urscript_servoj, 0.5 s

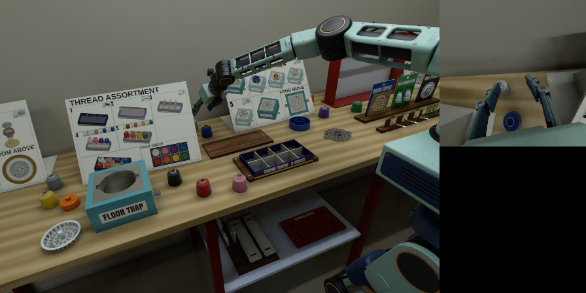R joints -6 85 60 52 -110 41 -114, 802 364 897, 69 16 -71, 23 -97 -1, 68. Torso joints 410. Base. Camera -217 626 1339, 81 -26 -52, -35 -93 -8
servoj([-0.1095, 1.4809, 1.0529, 0.9158, -1.9208, 0.7242, -1.9862])
rq_move(130)
set_torso([0.410])
set_base([0.000, 0.000, 0.0000])

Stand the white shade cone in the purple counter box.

servoj([-0.1032, 1.5159, 1.1098, 0.8855, -1.8705, 0.6231, -2.2102])
set_torso([0.411])
